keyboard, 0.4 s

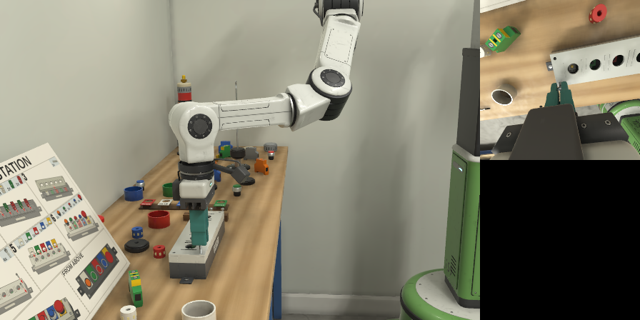R -87 374 925, 0 100 0, 12 0 99, 8. Base. Camera 459, -1 23 97, 100 3 0

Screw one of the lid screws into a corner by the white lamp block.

> f15 x7
